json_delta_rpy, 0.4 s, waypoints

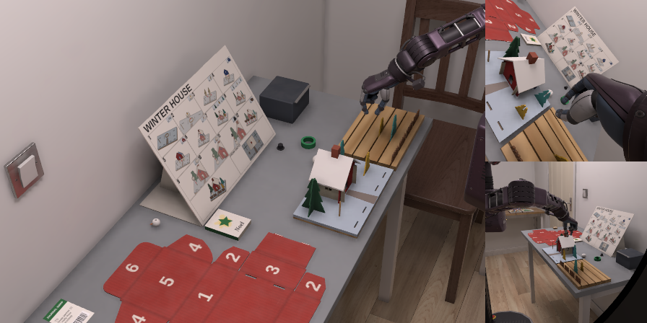R 478 -101 180, 6 5 -100, 77 63 7, 6, tips 13 26 105, 13 53 106, 5 37 62, -8 34 56, -18 33 50. Base. Camera -381 1155 1242, 57 -53 -63, -71 -71 -5

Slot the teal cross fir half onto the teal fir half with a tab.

{"arm": {"position": {"x": 11.5, "y": -102.8, "z": -26.4}, "rotation": {"roll": 0.5, "pitch": 0.2, "yaw": -24.5}, "thumb": {"thumb_x": 0.1, "thumb_y": -0.3, "thumb_z": 0.0}, "index": {"index_x": 0.0, "index_y": -0.1, "index_z": 0.0}, "middle": {"middle_x": 0.0, "middle_y": 0.0, "middle_z": -0.4}, "ring": {"ring_x": 0.0, "ring_y": -0.2, "ring_z": -0.8}, "little": {"little_x": 0.2, "little_y": 0.5, "little_z": -0.4}}}
